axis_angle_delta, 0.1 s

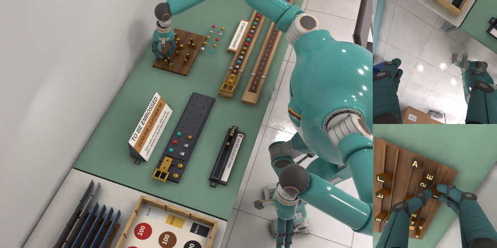R 609 -416 39, 3 -2 -100, 100 -3 3, 9, tips 0 -14 146, 12 12 146, -12 14 147. L 330 480 234, 0 0 -100, 0 -100 0, 126, tips 0 75 145, 12 -74 147, -12 -74 147. Base. Camera 634 978 1394, -5 -60 -80, -100 9 0

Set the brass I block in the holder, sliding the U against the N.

right position: 0.0 0.0 0.0; gripper: 0.0; thumb: 0.0 0.4 -0.1; index: 0.0 -0.2 0.0; middle: 0.0 -0.4 -0.1
base: 0.0 0.0 0.0
